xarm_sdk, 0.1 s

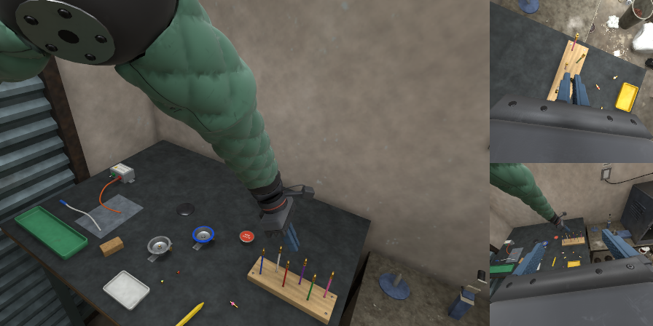R 637 -121 559, 53 78 -34, 83 -55 5, 110. L 853 307 179, 44 -24 -87, -48 -88 0, 7. Camera 648 -154 727, 12 83 -54, 99 -11 6
right.set_servo_cartesian([637.2, -120.8, 559.4, 172.3, -69.8, 63.9])
right.set_gripper_position(850)
left.set_servo_cartesian([853.0, 306.7, 178.8, -179.9, -30.0, -28.4])
left.set_gripper_position(53)

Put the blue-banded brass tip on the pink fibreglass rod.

right.set_servo_cartesian([636.6, -121.2, 559.9, 172.3, -69.9, 64.0])
left.set_servo_cartesian([887.8, 289.4, 179.5, -179.9, -30.1, -30.0])
left.set_gripper_position(0)
